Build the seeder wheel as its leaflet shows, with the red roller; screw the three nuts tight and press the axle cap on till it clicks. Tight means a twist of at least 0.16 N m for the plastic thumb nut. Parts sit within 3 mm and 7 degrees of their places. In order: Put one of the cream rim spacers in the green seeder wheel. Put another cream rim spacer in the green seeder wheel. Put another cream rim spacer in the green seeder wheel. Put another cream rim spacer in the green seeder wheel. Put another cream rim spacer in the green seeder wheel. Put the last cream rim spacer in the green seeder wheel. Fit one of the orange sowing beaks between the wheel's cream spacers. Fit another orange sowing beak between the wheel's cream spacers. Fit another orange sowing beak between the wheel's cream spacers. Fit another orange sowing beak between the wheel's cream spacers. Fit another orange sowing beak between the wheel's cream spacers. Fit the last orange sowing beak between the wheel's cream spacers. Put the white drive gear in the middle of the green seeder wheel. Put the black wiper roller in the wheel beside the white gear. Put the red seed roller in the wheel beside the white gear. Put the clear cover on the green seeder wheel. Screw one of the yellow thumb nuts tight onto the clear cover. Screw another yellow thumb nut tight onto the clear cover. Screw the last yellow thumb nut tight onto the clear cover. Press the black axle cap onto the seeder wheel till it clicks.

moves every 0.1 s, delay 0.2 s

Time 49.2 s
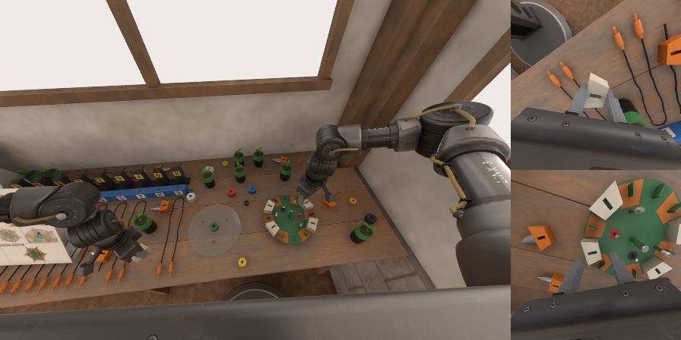C549 R551651341500600500418500442050e603554327 L401655292500600500420500561031e349557278 E497550

R480499503 L541494532e538494551
R490500501 L532499524
R497499499 L521499514
L510499505
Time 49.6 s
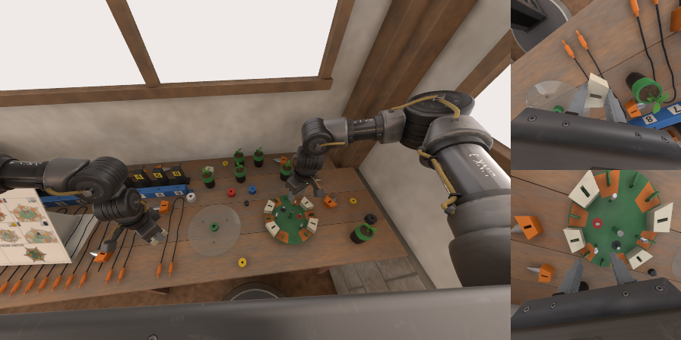C549 R540646342500600500418500442050e593551330 L417646304500600500421500561031e361550296 E497550

L503500501
hold
hold
hold
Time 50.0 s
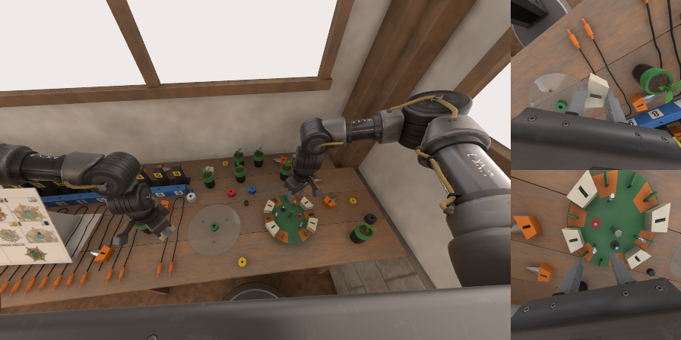C549 R539646342500600500418500442050e592551331 L421646307500600500421500561031e367550303 E497550

hold
hold
hold
hold
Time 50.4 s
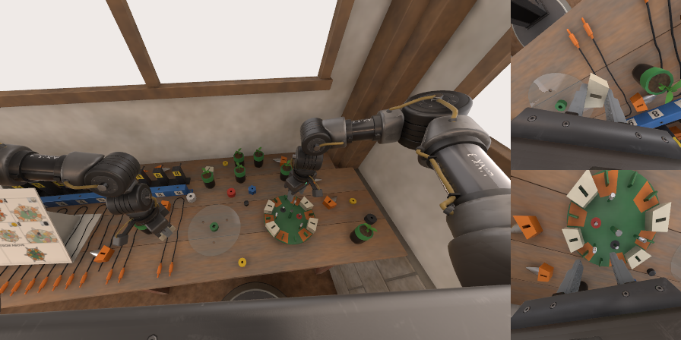C549 R539646342500600500418500442050e592551331 L421646307500600500421500561031e366550302 E497550

B502500493
B506500479
L501500501 B511500460
R503501501 B515499445
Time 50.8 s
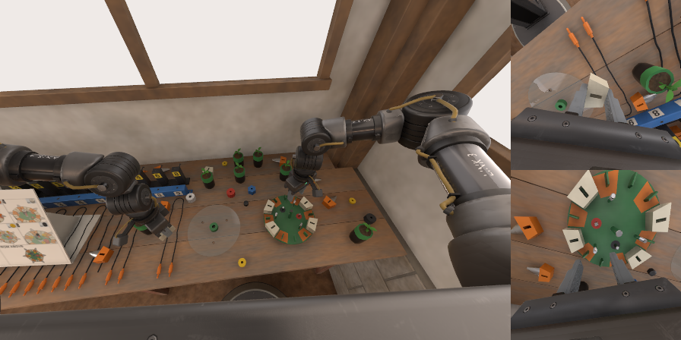C549 R539646342500600500418500442050e592551331 L421646307500600500421500561031e366551301 E497550

L503500503 B518499437
R503501501 B518499436
B516499444
B512499456
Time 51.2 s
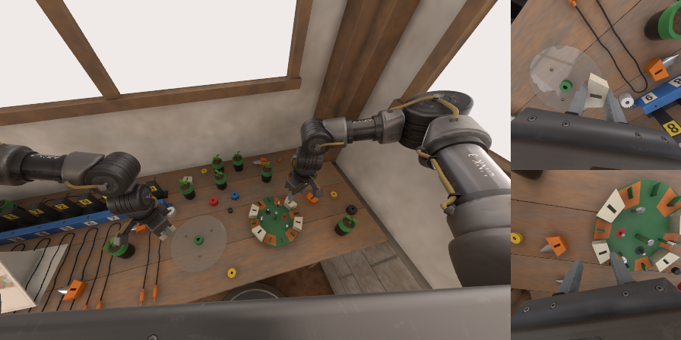C549 R540646342500600500418500442050e590551331 L421646307500600500421500561031e365550298 E497550

B507500475
R498499498 L498499498
R497499499
L498500498
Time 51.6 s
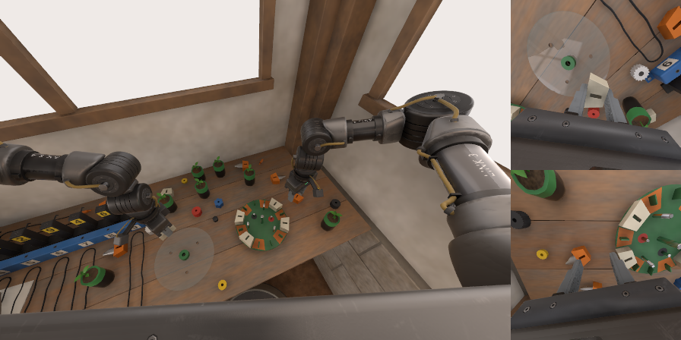C549 R539647342500600500418500442050e592551330 L421646307500600500421500561031e366550302 E497550

hold
hold
hold
hold
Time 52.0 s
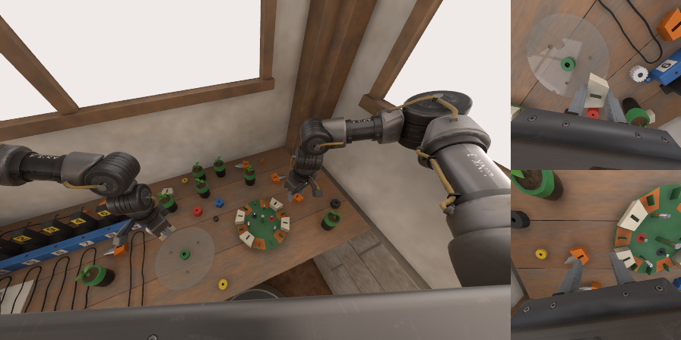C549 R539646342500600500418500442050e593551331 L421646307500600500421500561031e367551302 E497550

hold
R498501506500495500500 L505500502500495500500
R497503514500489500500 L513500506500488500500
R495506525500480500500 L523501511500480500500
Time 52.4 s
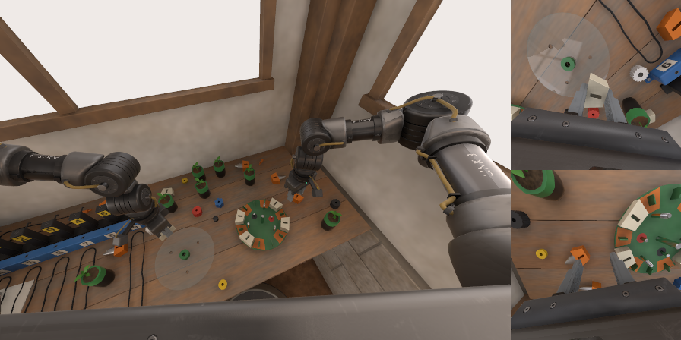C549 R539646342500600500419500442050e593551331 L421646307500600500420500560031e367551302 E497550

R493508534500473500500 L530502515500473500500
R489510544500464501500 L539502519500464500500
R488511551501458501500 L545502523500458500500
R487512555501454500500 L549502524500454500500e548503530
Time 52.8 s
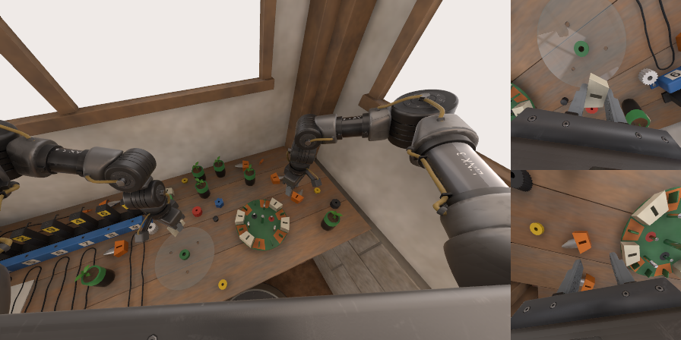C549 R537649353500600499439500421050e588551332 L430647312500600500406500534031e374551309 E497550

R487513556501454500500 L551502525500452500500e550503527
R488513549501459500500 L551502525501451500500e550505523
R491513539501465500500 L551502525501451500500e551505520
R494513525501474500500 L552502524501452500500e551500517
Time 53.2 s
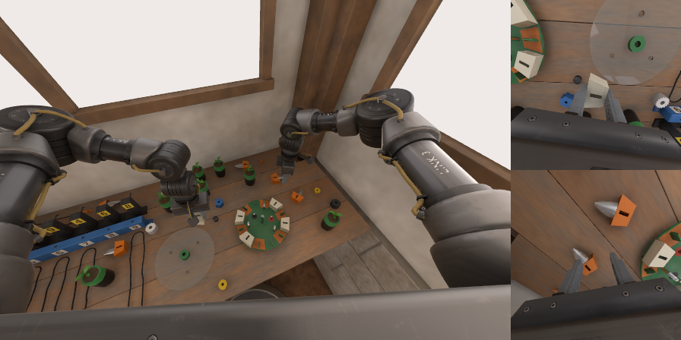C549 R532654374500600499495499400050e571553335 L449648321500600500404500472031e392553320 E497550

R497514513501482500500e480517498 L552502524500452500500e553497514
R499513505501491500500 L552502525500452500500e552501511
R500513501 L551503524501452500500e549509507
R500506501 L550502524501452500500e548508504
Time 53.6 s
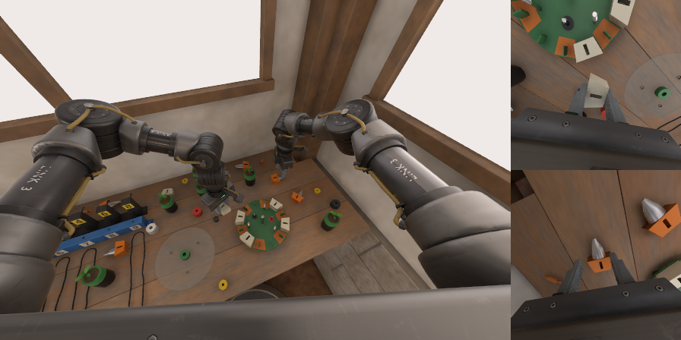C549 R530659383500600500528500404050e557558335 L470649331500600500442499419031e414553328 E497550

R500502499500500500500 L547503523501454499500e548503502
R500500499 L541504520501459499500e543505500
L533505517501465500500e536507498
L521509510500474500500
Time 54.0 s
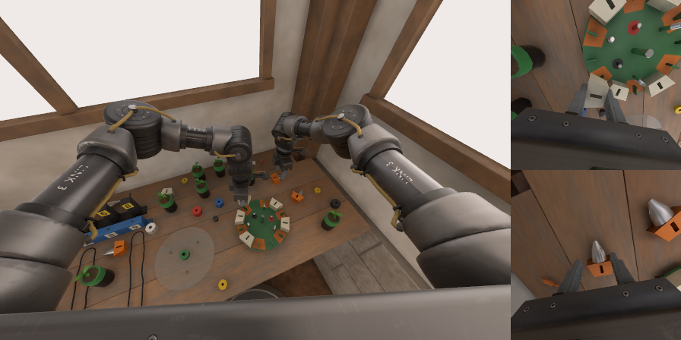C549 R530662383500600500529500404050e555561334 L489650340500600500502500400031e433556329 E497550

L511512506500482500500
L504512502
L501511501501497500500
hold
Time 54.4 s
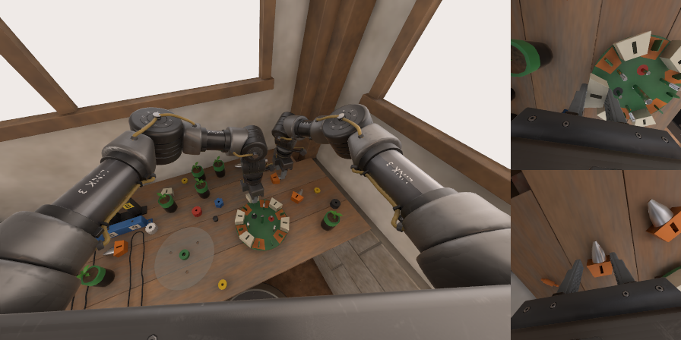C549 R530662383500600500529500404050e555561334 L497654344500600500534500406031e444559329 E497550

L500502499
L500500499
hold
hold
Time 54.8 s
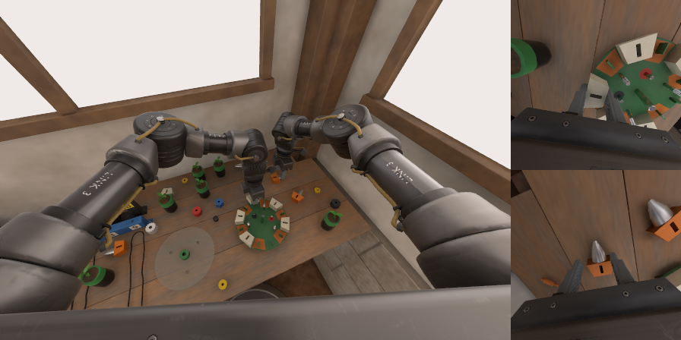C549 R530662383500600500529500404050e555561334 L497656344499600500535501406031e445562328 E497550

L500500499
L501501497500499500500
L502503496
L502505497
L501506499
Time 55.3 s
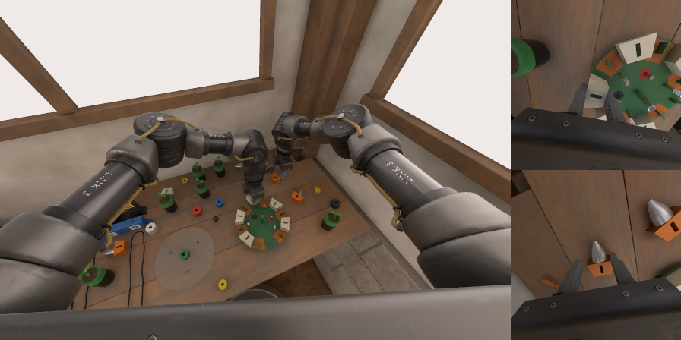C549 R530662383500600500529500404050e555561334 L497656344500600500536501407031e445562328 E497550

L500506500
L500506500
L500506500
L500506500
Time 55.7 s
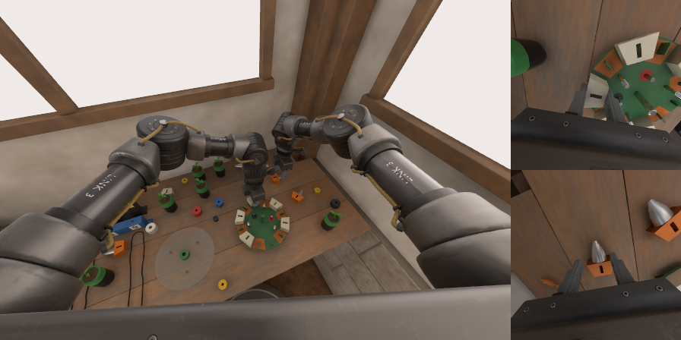C549 R530662383500600500529500404050e555561334 L498659343499600500536500407031e445564328 E497550

L500505500
L500505500
L500506499
L500505499
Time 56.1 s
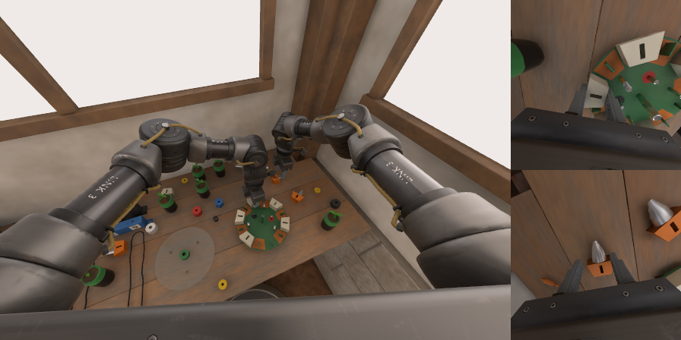C549 R530662383500600500529500404050e555561334 L498661343499600500536501407031e446565328 E497550

hold
hold
L500501500499500500519
hold
L500501500500500500500
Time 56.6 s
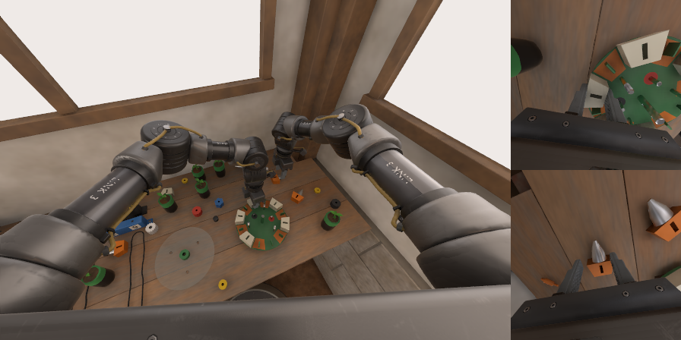C549 R530661383500600500529500404050e555561334 L498663343500600500536501407031e446566327 E497550

hold
hold
hold
L500494499
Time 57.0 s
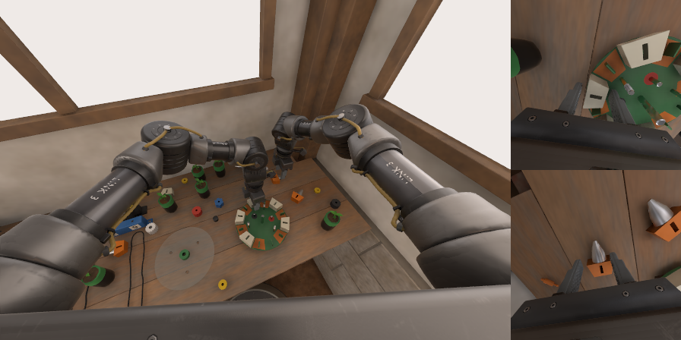C549 R530662383500600500529500404050e555561334 L498663343500600500536500407050e446567327 E497550

L500484499499500499500
L500470500
L500456501500501500500e496464505
L493447502500503500500e491450506
L479445503500504500500e480439503
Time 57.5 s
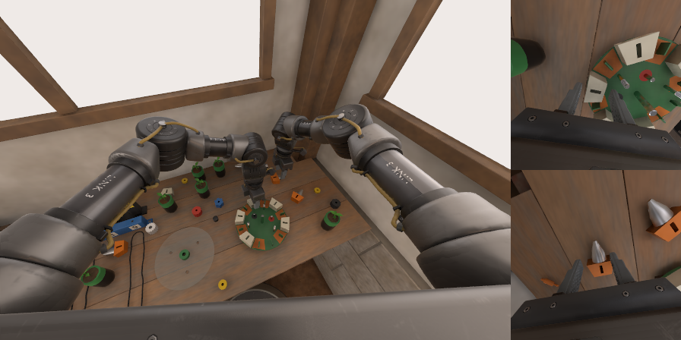C549 R530662383500600500529500404050e555561334 L498657343500600499536499407050e444563328 E497550

L461457505500504500500e465452501
L445476508499505500500e451471499
L435492511499504500500
L431500512499504500500
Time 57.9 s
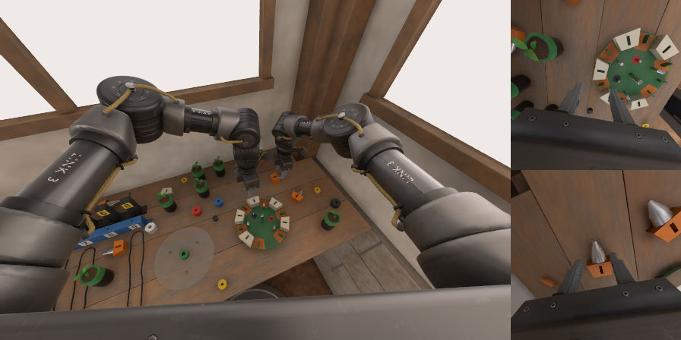C549 R530661383500600500529500404050e555561334 L490637345500600500531500405050e436542330 E497550

L433499512500504500500
L434500510500504500500
L433499510500504501500e449495485
L432500510500504501500e452497483
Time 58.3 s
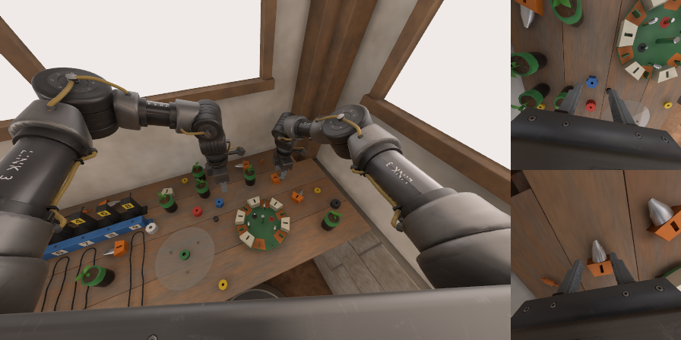C549 R530662383500600500529500404050e556561334 L465635349501600499526499403050e415540327 E497550

L432500512500504500500
L432500512500503500500
L434500511500503500500
L434500510500504501500
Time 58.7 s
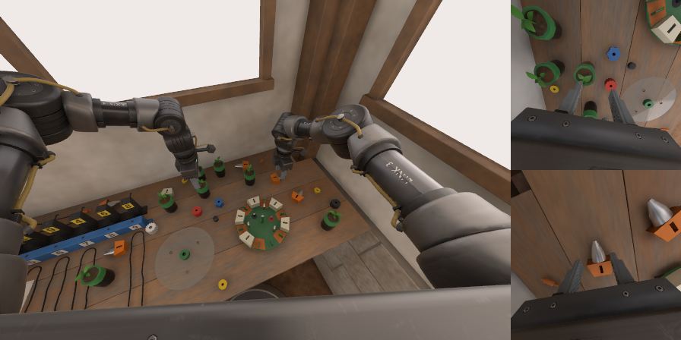C549 R530662383500600500529500404050e555561334 L438636353501600500520499402050e394539321 E497550

L435500511500504501500e474496483
L438501510500504500500
L450505508500503500500
L466511505
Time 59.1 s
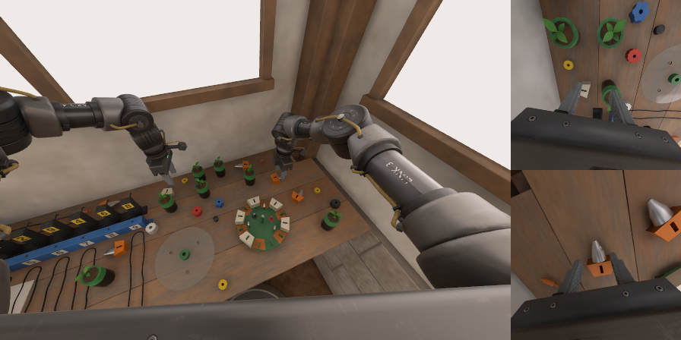C549 R530662383500600500529500404050e555561334 L412636358500600499515499401050e381538313 E497550

L482514503500501501500
L494513502
L500509501
hold
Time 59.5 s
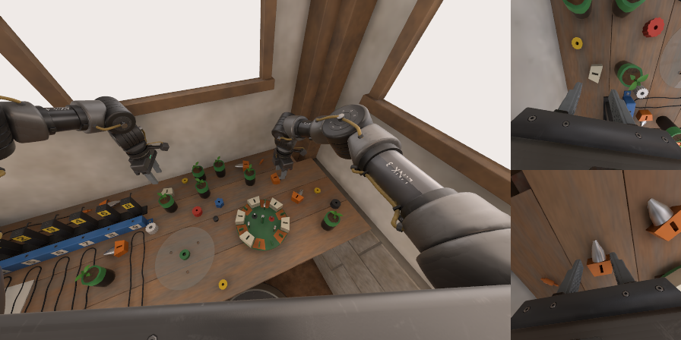C549 R530662383500600500529500404050e556561334 L397639360501600499512499401050e377540311 E497550

hold
hold
hold
hold
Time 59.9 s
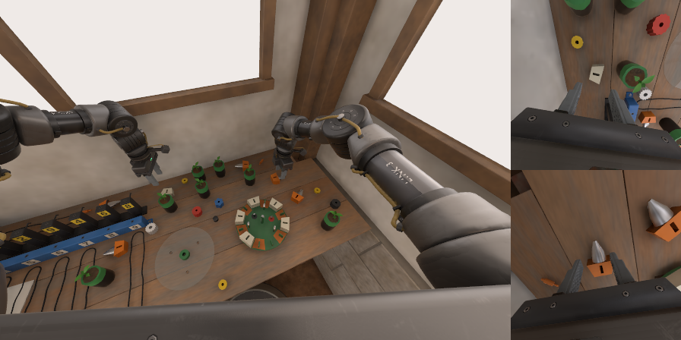C549 R530662383500600500529500404050e555561334 L397642361500600499512499401050e377542311 E497550

L500509500501500500500
L500519500
L500532499
L501538500
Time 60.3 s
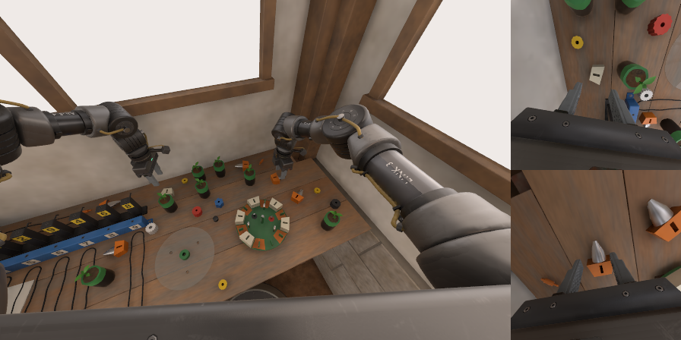C549 R530662383500600500529500404050e555561334 L396644361500600500512500401050e377543311 E497550

L501536499
L500528499
L500519499
L500512499
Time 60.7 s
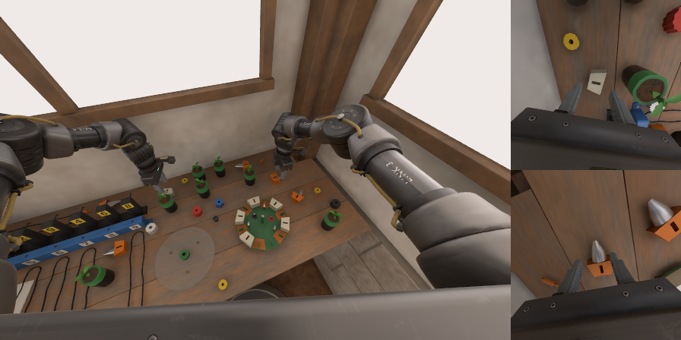C549 R530662383500600500529500404050e555561334 L397657360500600500512500401050e379552312 E497550

L500506500
hold
hold
hold
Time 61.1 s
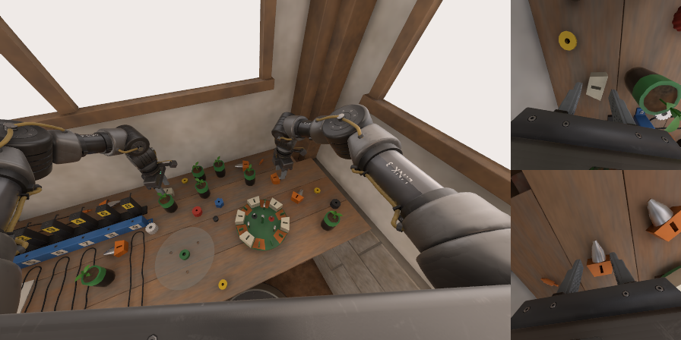C549 R530662383500600500529500404050e555561334 L397662360500600500512500401050e380556313 E497550

hold
L500507500e504502503
L500514500500501500500
L501519500
L500517500
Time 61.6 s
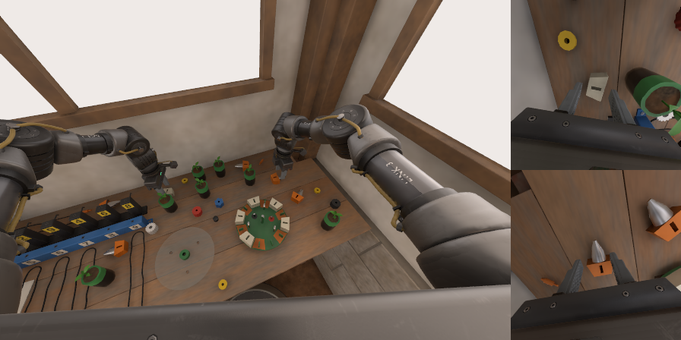C549 R530662383500600500529500404050e555561334 L397662360500600500512500401050e380556313 E497550

L501511500
hold
hold
hold
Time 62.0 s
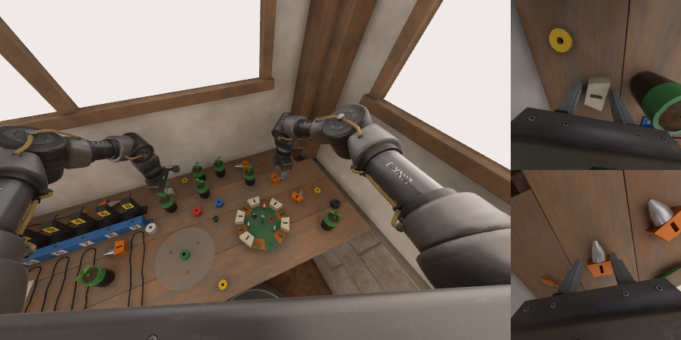C549 R530662383500600500529500404050e555561334 L397669360500600500511500401050e383560314 E497550

hold
L499500500500500500460
L499500500500500500460
L500500500500500500460
L501500499500500500460
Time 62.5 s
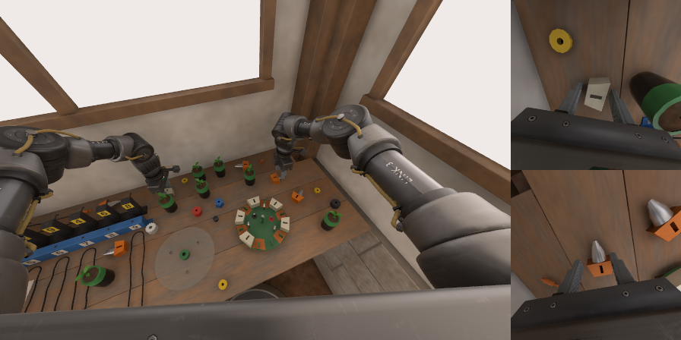C549 R530662383500600500529500404050e555561334 L397669360500600500511500401050e382560314 E497550

L501499499500500500490
L500499500500500500490
L500498500500500500490
L500490500
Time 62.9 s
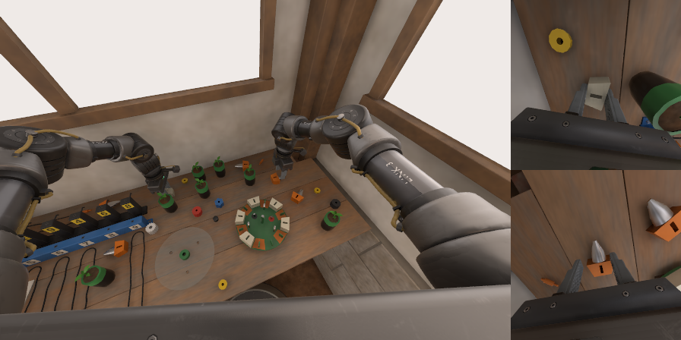C549 R530662383500600500529500404050e555561334 L397669360500600500511500401031e382560314 E497550

L500477500500499501500
L500459501500498500500
L501446499500498500500
L505437497500497500500e489457492
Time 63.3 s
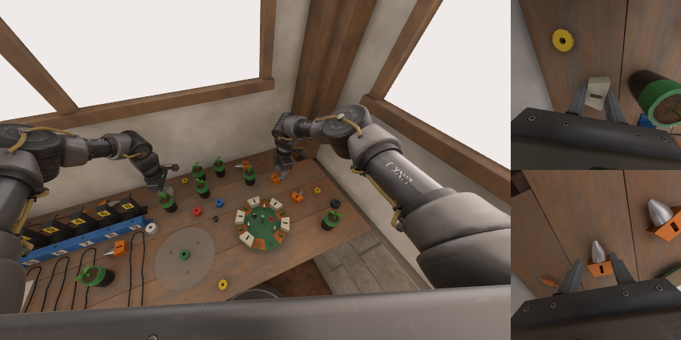C549 R530662383500600500529500404050e555561334 L397665360500600500512500401031e381558314 E497550

L513438493499497500500
L531452484499497500500
L549471476499497500500
L560488470499497500500
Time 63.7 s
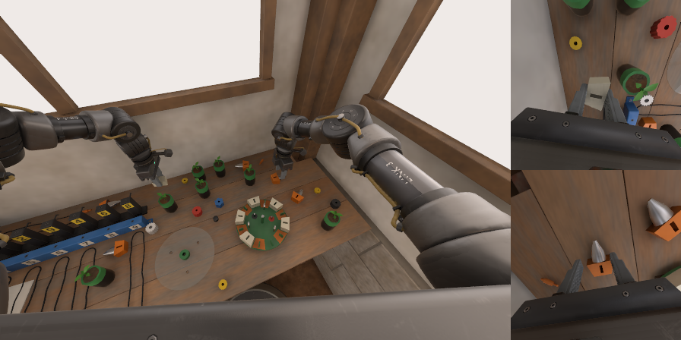C549 R530662383500600500529500404050e555561334 L399643359500600501515501401031e377542311 E497550

L563496469499497500500e519495513
L564500468499497500500
L564500468500497500500
L565500467500497499500
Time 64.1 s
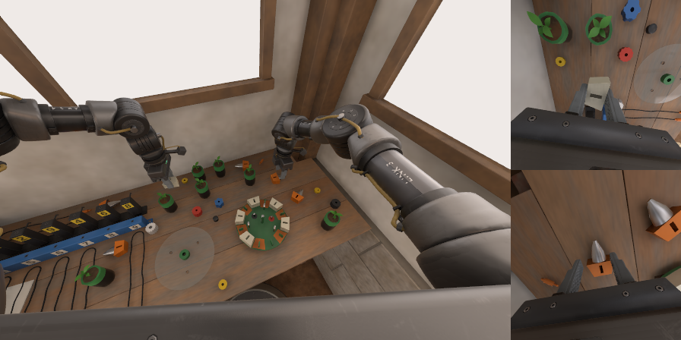C549 R530661383500600500529500404050e555561334 L420635349499600500519500402031e380538313 E497550

L564500468
L563500468499498499500e546502521
L563500468499497500500e553501521
L564500468500497500500e559502519
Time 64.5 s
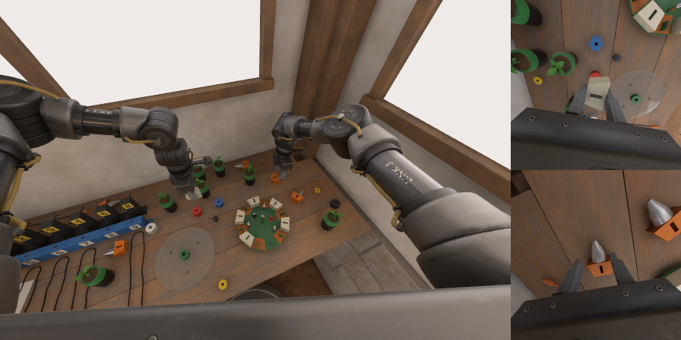C549 R530662383500600500529500404050e555561334 L444635336500600501523501403031e393539320 E497550

L564500468500497500500e562504516
L563500468500497500500e564506512
L563500468e566505508
L564500468500498499500e571495502
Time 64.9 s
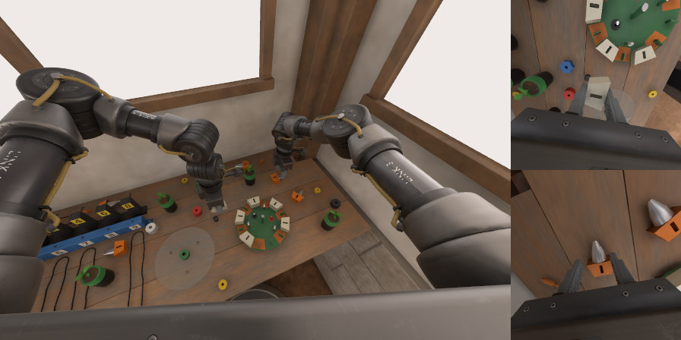C549 R530662383500600500529500404050e555561334 L469635324499600500527501404031e415539328 E497550

L562500469500497499500e571490496
L562503469500497500500e571497491
L559510470499497500500e564511489
L545526477500497499500e547532490
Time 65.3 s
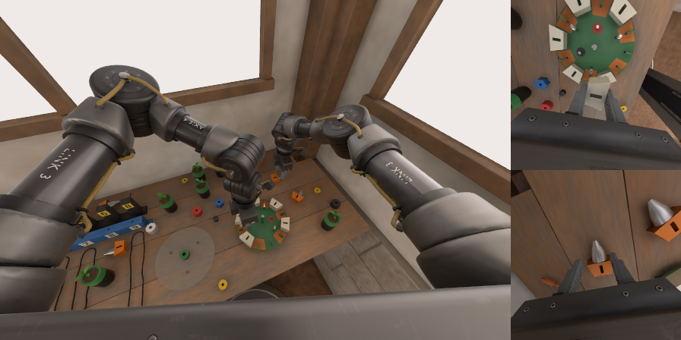C549 R530662383500600500529500404050e555561334 L494635311500600500530501405031e443539329 E497550

L529541485500497499500
L512545493
L503535499500499500500
L499524500
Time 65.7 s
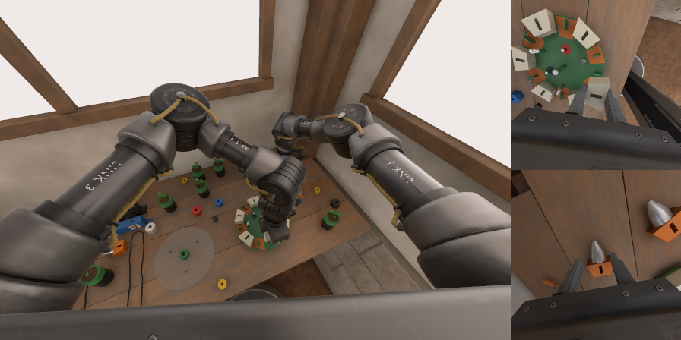C549 R530661383500600500529500404050e555561335 L512643302499600500534500406031e463548325 E497550

L500515500
L500507500
hold
hold
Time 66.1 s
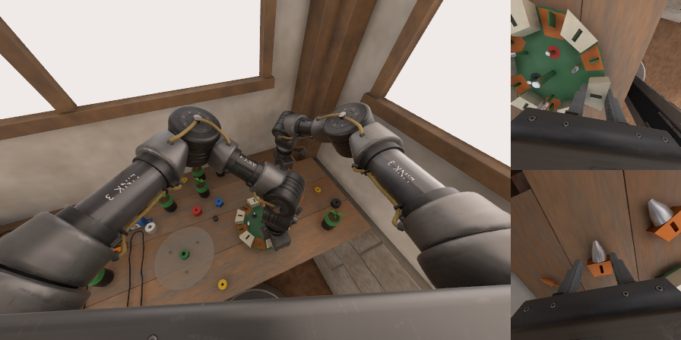C549 R530660383500600500529500404050e556560334 L514654301499600500535500406031e466557324 E497550

hold
hold
hold
R501501498 L500502500
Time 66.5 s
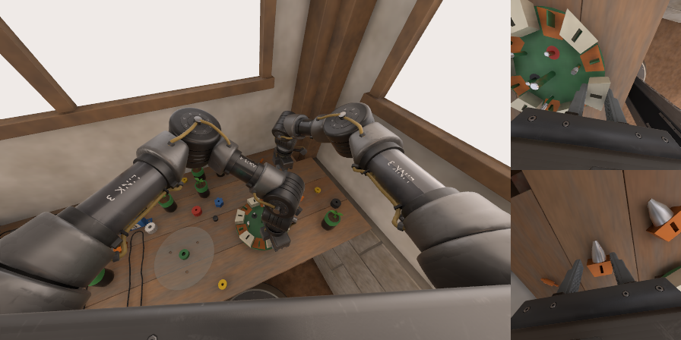C549 R530660383500600500529500404050e556560334 L514655301499600500535500406031e466557324 E497550

R501502496 L499504501
R501504497 L499505501
R500505498 L499505500
R500506499 L500505500
R500506499 L500505500
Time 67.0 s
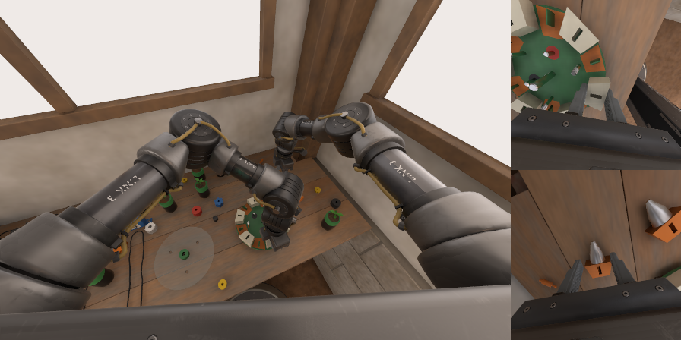C549 R530661382500600500529500404050e557560334 L513656301499600500535500406031e466558324 E497550

R500506500 L500505500
R500507500 L500505500
R500507500 L500506500
R500507499 L500506500e496510500
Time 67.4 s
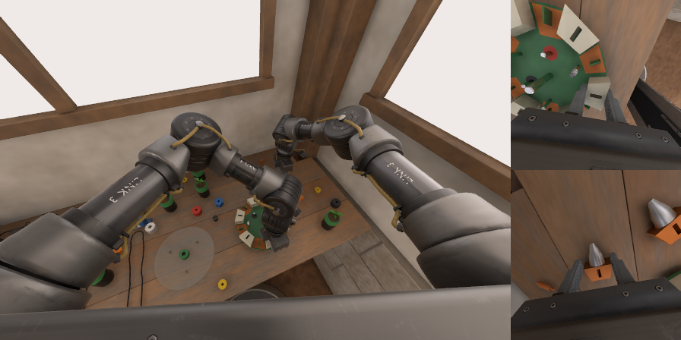C549 R530664382500600500529500404050e556562334 L513658301499600500535500406031e466560324 E497550

R500506500 L499505500e495513500
R500506500 L499505500e494513500
R500506500
R500505500
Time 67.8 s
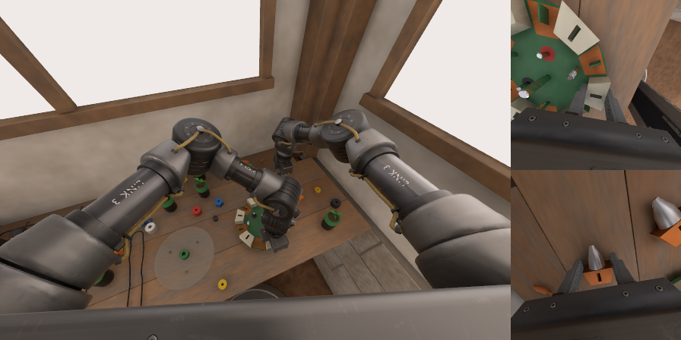C549 R530666382500600500529500404050e555565334 L513660301499600500535500406031e465563323 E497550

R500504500
hold
hold
hold
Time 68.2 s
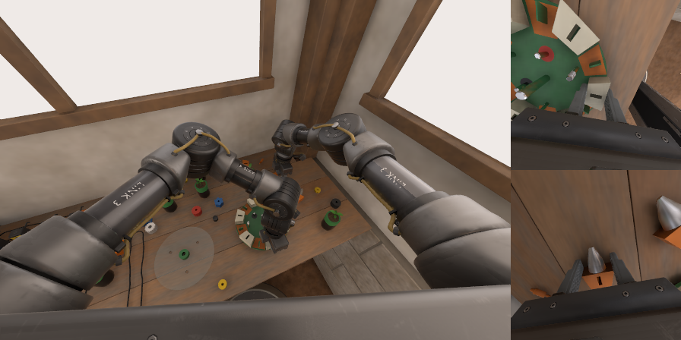C549 R530669382500600500529500404050e554567333 L513661301500600500535500406031e464565323 E497550

R500500500500500500477 L500500500500500500519
hold
hold
hold
hold
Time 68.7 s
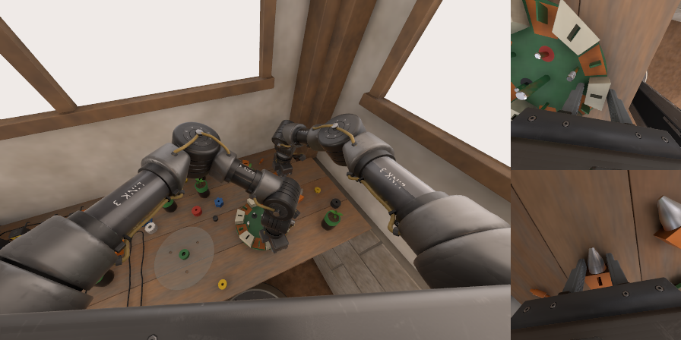C549 R530669382500600500529500404031e554567333 L513661302500600500535500406050e464565323 E497550

hold
R500496500 L500496500
R500487500500501500500 L500487500
R500475499500504500500 L499473500
R500462497500509500500 L498456500500499500500
R500456487500515500500 L490448502500498500500e490451507
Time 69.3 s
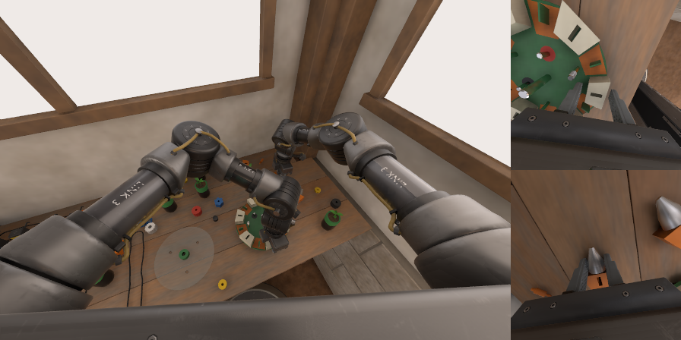C549 R530667382500600500528500404029e555565333 L513660301499600500535500406050e464564323 E497550

R499459469500520500500 L473452506500498499500
R499470451500522500500 L455465511501498499500e455459511
R498483440500521500500 L441481515
R498494434499520500500 L433493517500498499500
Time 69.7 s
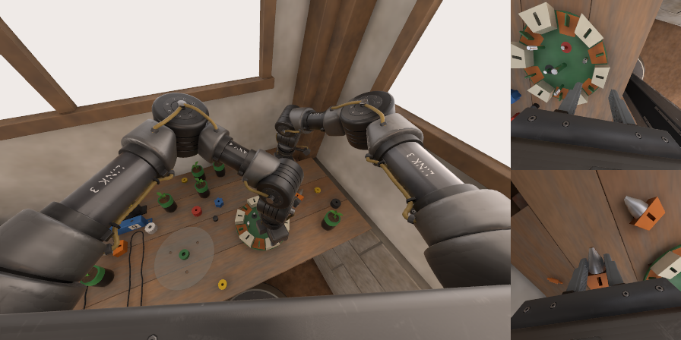C549 R530652377500600500511500401029e565553335 L509642303500600500537500407050e459548326 E497550

R498500431499520500500 L431499517
R498501431499520500500 L431501517500498498500
R498501432499519500500 L432500517e422495491
R499501430498519500500 L432500516501498499500
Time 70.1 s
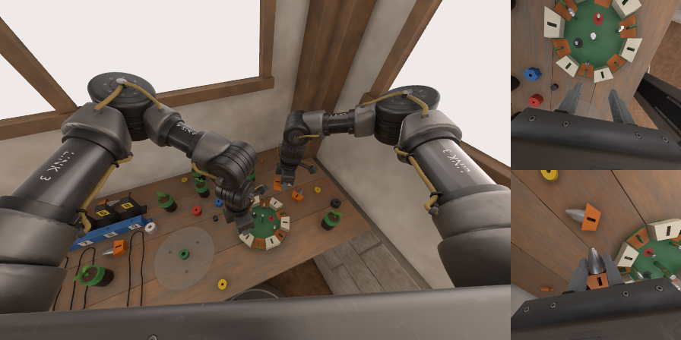C549 R530648352500600501483501402029e581551334 L485637309502600501539500408050e433542330 E497550

R499501430499519500500e493501501 L432499517
R499501434499519500500e484496503 L432500517501498499500
R499503439499518500500e479500504 L432500518
R499506448499515500500 L432501517501498498500e431507458
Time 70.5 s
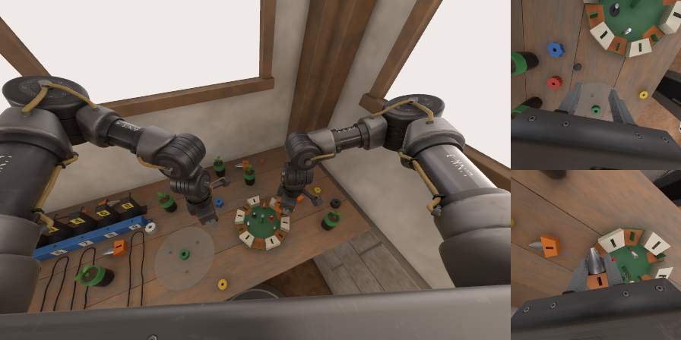C549 R529648326500600501458501409029e583554333 L458637316504600502541500409050e402542324 E497550

R499510465499511500500 L433500517
R500513481499508500500 L433500517501498499500
R500513492 L433499518501498499500
R501510497 L433500517
